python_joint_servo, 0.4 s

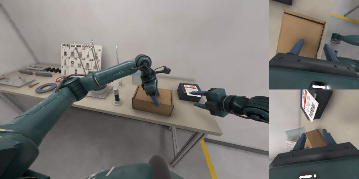R joints 66 73 -71 121 -119 35 104, 518 -217 105, 71 46 -54, -33 -46 -83, 58. L joints 79 20 -69 89 -91 84 -25, 481 -22 102, 0 -42 -91, -100 1 -1, 70. Torso joints 245. Base. Head 13 37. Camera 113 19 427, 78 17 -60, 22 -98 0
right.servo_j([1.149, 1.268, -1.243, 2.113, -2.080, 0.612, 1.808])
right.gripper.move(0.058)
left.servo_j([1.373, 0.357, -1.205, 1.561, -1.593, 1.460, -0.429])
left.gripper.move(0.070)
torso.move(0.245)
base.move(0.000, 0.000, 0.000)
head.move(0.219, 0.649)

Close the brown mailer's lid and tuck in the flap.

right.servo_j([1.119, 1.320, -1.280, 1.948, -1.591, 0.365, 1.537])
left.servo_j([1.366, 0.354, -1.211, 1.552, -1.591, 1.461, -0.433])
head.move(0.217, 0.649)
